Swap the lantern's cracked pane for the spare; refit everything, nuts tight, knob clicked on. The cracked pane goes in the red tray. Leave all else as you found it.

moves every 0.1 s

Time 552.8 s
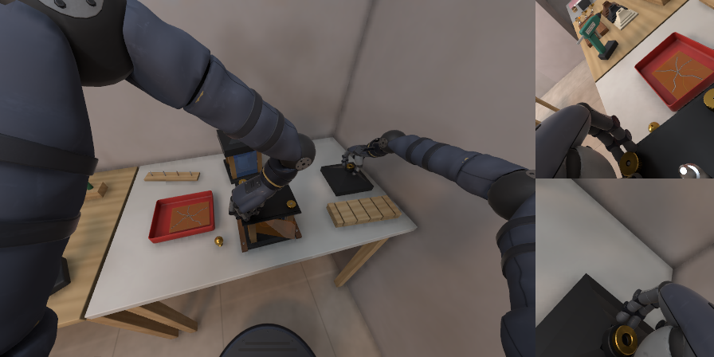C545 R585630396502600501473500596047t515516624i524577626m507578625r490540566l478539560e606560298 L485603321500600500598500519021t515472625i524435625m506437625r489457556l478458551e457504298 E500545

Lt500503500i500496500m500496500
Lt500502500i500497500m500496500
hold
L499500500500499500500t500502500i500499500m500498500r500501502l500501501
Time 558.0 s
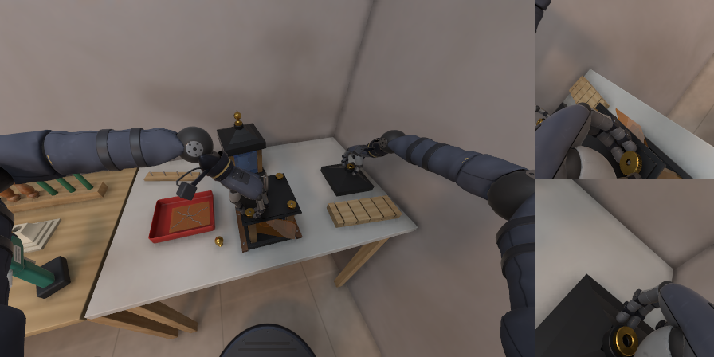C545 R585630396502600501473500596047t515516624i524577626m507578625r490540566l478539560e606560298 L484603322499600501401499511019t515470624i524435625m506438625r490458556l478459551e388544298 E500545

L500500498500461499500t504487496i499506498m500505498e494469487
L500500498500464499500
L500500497500467500500t504486496e500486496
L501501497500467500500t504483495i499509498m500507498e500507502
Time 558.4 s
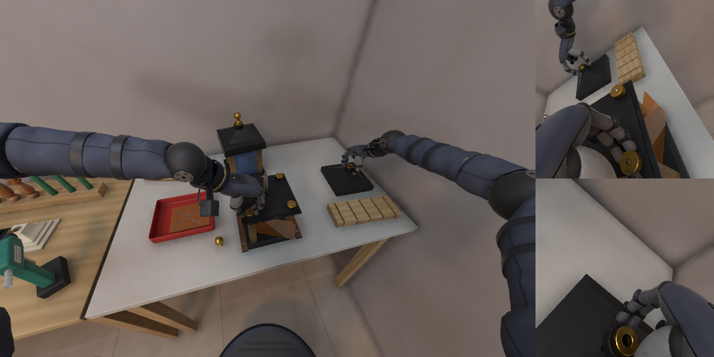C545 R585630396502600501473500596047t515516624i524577626m507578625r490540566l478539560e606560298 L484603322499600500411499455018t515469624i524435625m506438624r490457556l478459551e387534294 E500545

L501501497500463500500t504479493i498511497m500509497e501524508
L501500498501458499500t505478493i498511497e509527514
L502500498501453499500t505480493
L502500499500449500500t504482494i498510497m500507497
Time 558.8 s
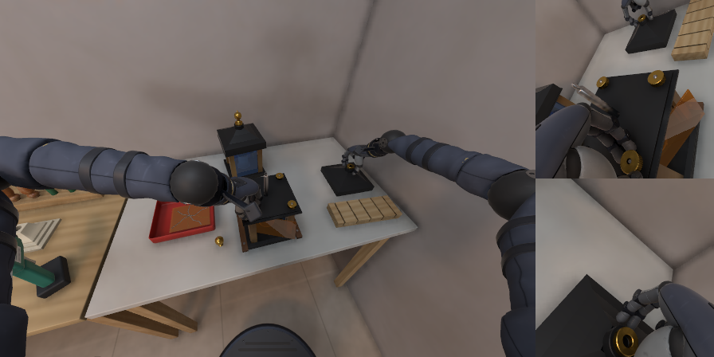C545 R585630396502600501473500596047t515516624i524577626m507578625r490540566l478539560e607560298 L484603321500600500455500411017t517469624i524435625m506439625r490457556l478459551e391543300 E500545

L503500499500447500500t503485495i499508498m500505498e549496531
L503500499501446500500t502487496i499507498m500504498e556490529
L503500500501446500500t502488497e558485524
L502500500501446501500m500504499e561469515
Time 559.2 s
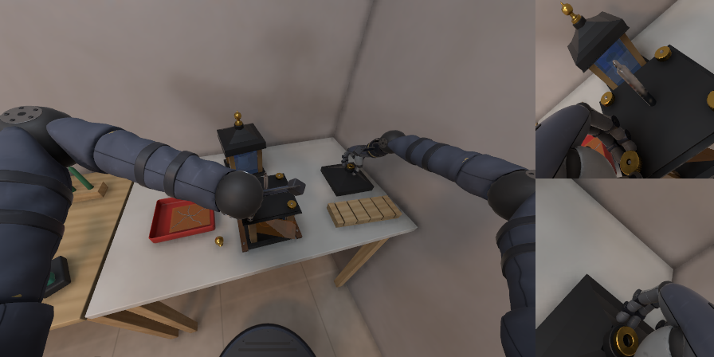C545 R585630396502600501473500596047t515516624i524577626m507578625r490540566l478539560e606560298 L484603321501600499531499405018t516470624i524435625m506438624r490457556l478459551e411540311 E500545

L502500501501446501500t503487496e561456505
L501500501501446501500t503486496i499507498e551470502
L501500501501446500500e541479499
L500500502500446500500t503487496e537477495
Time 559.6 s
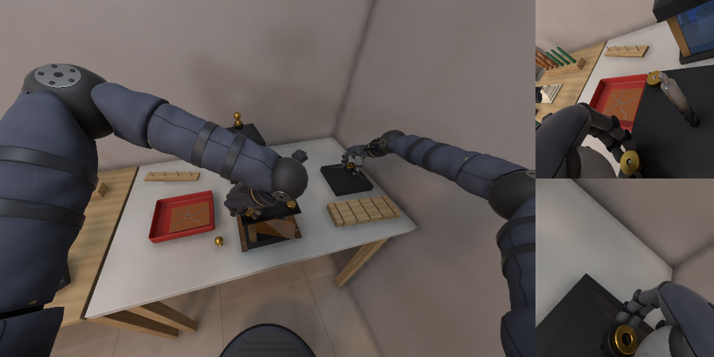C545 R585630396502600501473500596047t515516624i524577626m507578625r490540566l478539560e606560298 L484603321500600500589500454018t516470624i524435625m506438625r490457556l478459551e432527312 E500545

L500501501500453500500e542457483
L500500501501463500500e546446472
L499500502501470500500e545453468
L499500502501473500500t503485496i499508498e540468472
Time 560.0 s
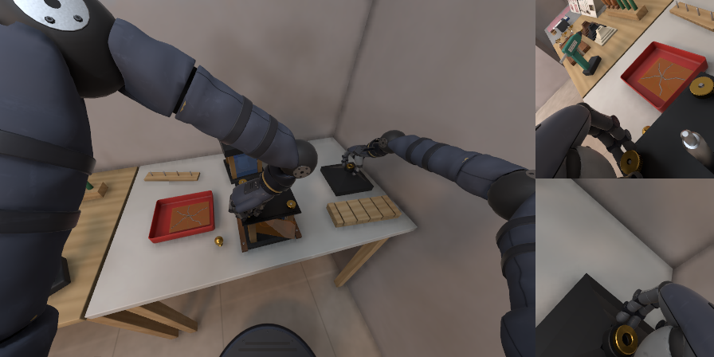C545 R585630396502600501473500596047t515516624i524577626m507578625r490540566l478539560e606560298 L484603321500600500600500505018t516470624i524435625m506439624r490457556l478459551e450508303 E500545

L499500502501479500500t503484495m500505498e528482481
hold
L498500502500497500500t503485496i498508498
Lt503486496m500504498
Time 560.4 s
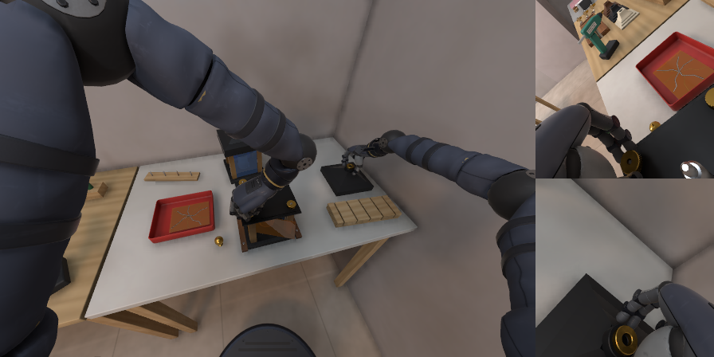C545 R585630396502600501473500596047t515516624i524577626m507578625r490540566l478539560e606560298 L485603321500600500598500519018t516470624i524435625m506439624r490457556l478459551e457504298 E500545

hold
L498499502t503487496i499506498m500503499
L498497502t503488496
L498496502
Lt503487496i499507498
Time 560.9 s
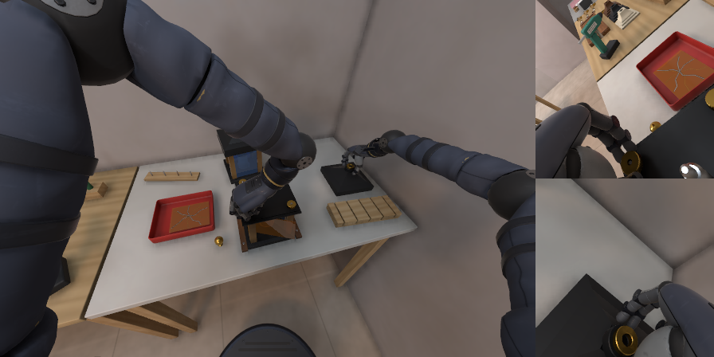C545 R585630396502600501473500596047t515516624i524577626m507578625r490540566l478539560e606560298 L485603321500600499598500519018t516470624i524435625m506438625r490457556l478459551e457504298 E500545

Lt503484495i499508498m500505498
Lt503483495
Li498509498m500506498
L498498502t502491498i499504499m500503499
L498500502t500501500i500500499m500499500
L498501502t500502500i500498500m500498500
Lt500502500i500497500m500497500
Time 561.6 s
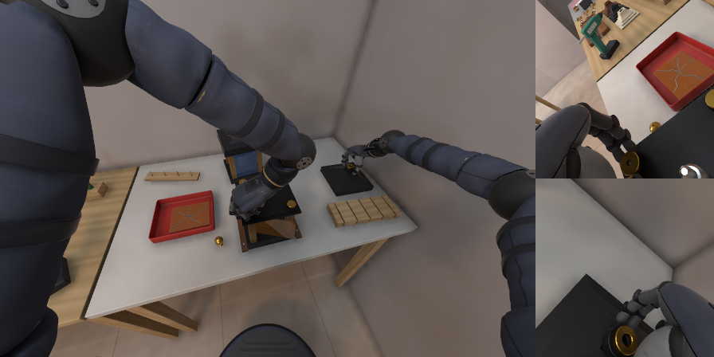C545 R585630396502600501473500596047t515516624i524577626m507578625r490540566l478539560e606560298 L484603321500600500598500519022t516473624i524434625m506437625r490457556l478459551e457504298 E500545

L499500501501513500500t501503500i500496500m500496500e493501502
L499500500500534500500t501503500i500498500e476507510
L499500499500549500500i500499500m500497500e462515518
L499500500500555500500t499501500i500499500m500497500r500501504l501502503e457518518
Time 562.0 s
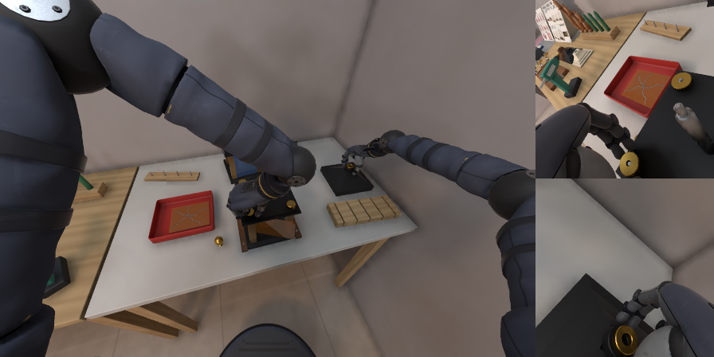C545 R585630396502600501473500596047t515516624i524577626m507578625r490540566l478539560e606560298 L484603321500600500595500468028t516475624i524431625m506433625r490458556l478459551e448507302 E500545

L499500501500555500500t499501500m500497500l501502506e455519514
L500500500500555500500r500502507e451523511
L501500500501555499500l500500502
L500500500501555499500r500501505l500500502
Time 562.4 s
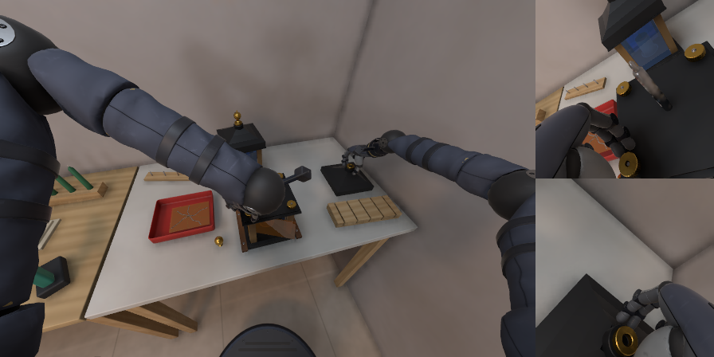C545 R585630396502600501473500596047t515516624i524577626m507578625r490540566l478539560e606560297 L484603321500600500541500409031t516476624i524430625m506431625r490460564l479460557e428515306 E500545

L500499500501555500500r500500502
L500500499500555500500r500500502l500500502
L499500500500554500500t499495500i500504500m500504500l500500502e444508480
L499501500500553500500
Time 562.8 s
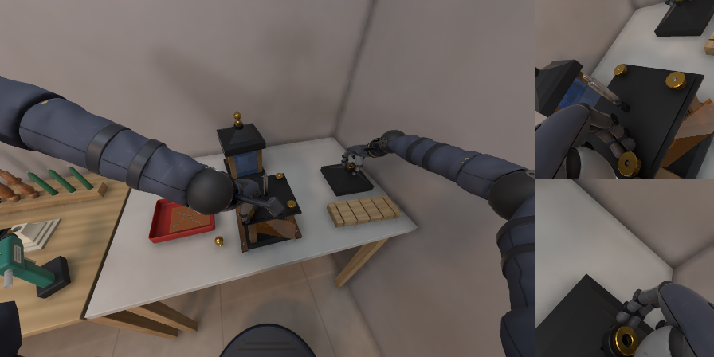C545 R585630396502600501473500596047t515516624i524577626m507578625r490540566l478539560e606560298 L484603321499600500463500407027t515474624i524432625m506432625r490460566l478461559e406518300 E500545

L500500501500543499500t500495500i500504500m500504500e466504481
L500499501500523499500t500497499i500501500m500501500
Lt502481494i499508498m500508497r500500498l501500499
Lt504464484i498517494m499516493r500500497l501500497
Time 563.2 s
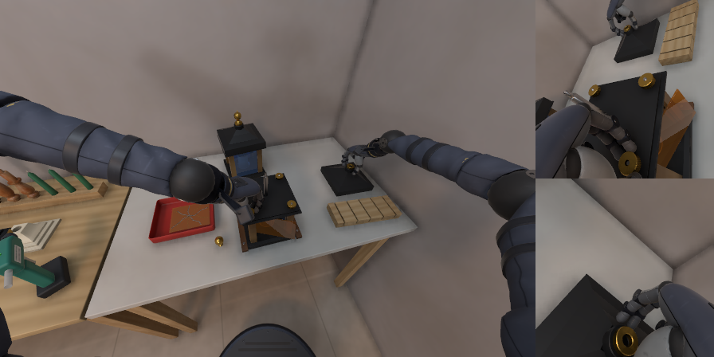C545 R585630396502600501473500596047t515516624i524577626m507578625r490540566l478539560e606560298 L484603321499600501437500422018t515469624i524436625m506436624r490460565l479461559e397518295 E500545

Lt506456476i497522491m499521489
L500499501500490499500t505460479i497519492m499518491r500500497l501500497
L501500501499470499500t504463482i496519493m500517492r500500497e520498512
L501500501500453500500t503469486i497515495m500514494l500500498
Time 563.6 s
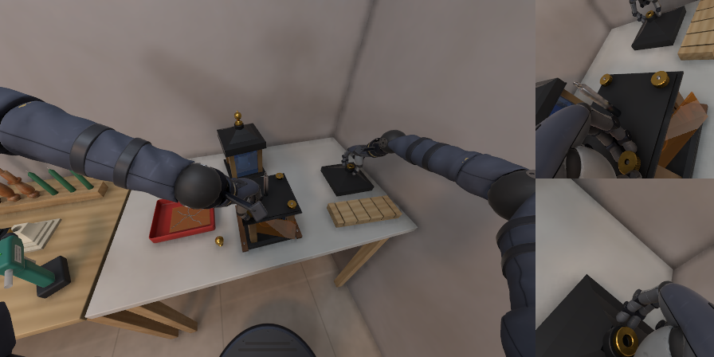C545 R585629396502600501473500596047t515516624i524577626m507578625r490540566l478539560e607560298 L485603321500600500453500412016t515468623i524436625m506437624r490460562l479461556e400518297 E500545

L501500501500446501500t502475490i498513496m500511496r500500497l500500498e552493523
L501500501500444500500t502481493i499509497m499508497l500500498e557493520
L500500501500444500500t501487496i498506498m500506498r500499497l500499498
L499500501500444501500t501491498i498504499m500503499l500499498e551501514
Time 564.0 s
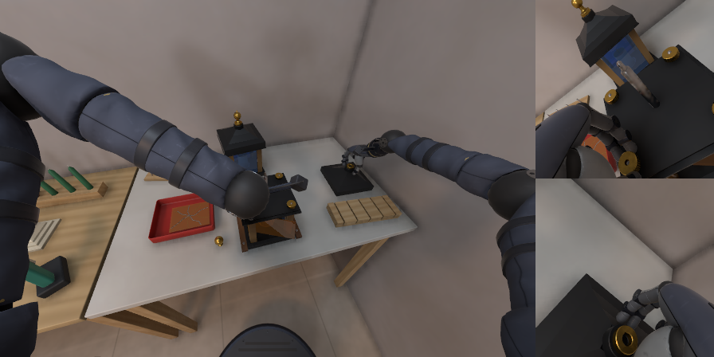C545 R585629396502600501473500596047t515516624i524577626m507578625r490540566l478539560e606560298 L484603321501600500539500408018t515469624i524436625m506437624r491460558l479460553e421516306 E500545

L499500501500444501500t501492498i499503499l500499498
L500500500500444501500t501490497i499504499r499499499e537507509
L500500500500444500500t501485496i499505499m500505499l500499499
L499501499499447500500t502481494i499508498m500508497r500499499e527498500
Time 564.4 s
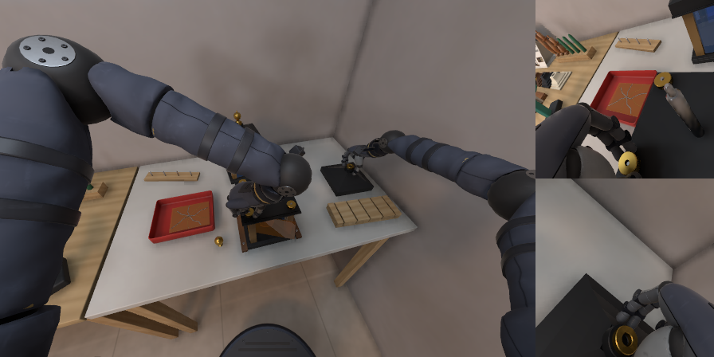C545 R585630396502600501473500596047t515516624i524577626m507578625r490540566l478539560e606560298 L484603321501600501594500465018t515469624i524436625m506436625r490459557l478459551e436520310 E500545

L499501499499456501500t502478492i498511497m500510496r500499499e541466480
L499500499499463501500t502479493i498510497m500508497e552451466
L499499499500468500500t502481494i499508498r500499499e547462468
L499499500501479499500t501482494m500506497e527482482
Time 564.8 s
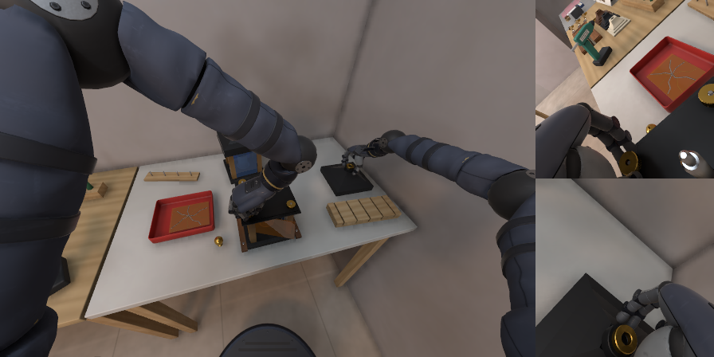C545 R584630396501600501473500596047t515516624i524577626m507578625r490540566l478539560e605560298 L484603321500600501599500516017t516469624i524436625m506437625r490458556l478458551e454505300 E500545

Lt500484495i499507498m500506498
Lt500487496i498506498m500505498
Lt500488497m500504499
Lt501489497i499504499
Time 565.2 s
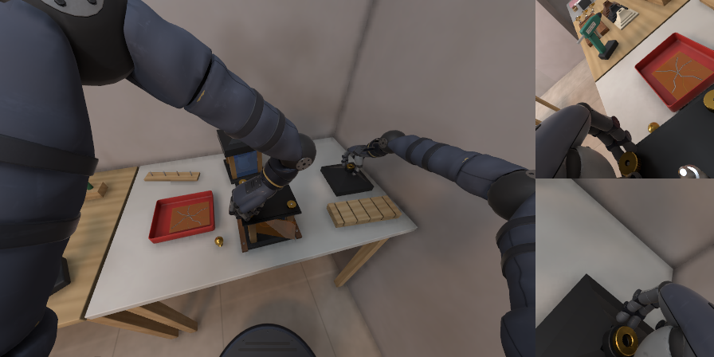C545 R585630396502600501473500596047t515516624i524577626m507578625r490540566l478539560e606560298 L485603321500600501598500519018t515470624i523436625m506437625r490457556l478458551e457504298 E500545

L499498500
L499497500
L499497500
Lt501490497m500504498
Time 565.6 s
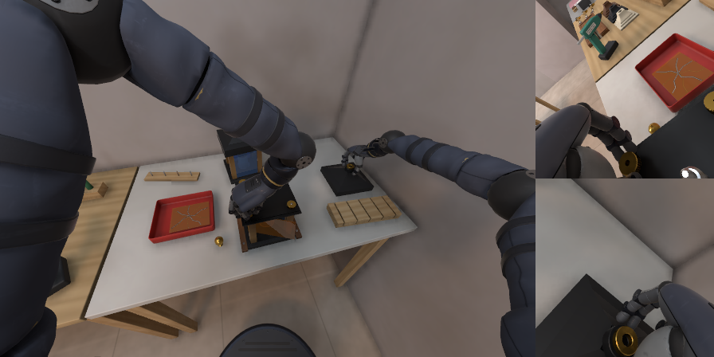C545 R585630396502600501473500596047t515516624i524577626m507578625r490540566l478539560e606560298 L484602321500600501598500519018t515470624i524436625m506437625r490457556l478458551e457503298 E500545

hold
Lm500503499
R500497500 L499498499t501487496i499506498m500504498
R500485500 L499490499t501485496i499507498m500506498
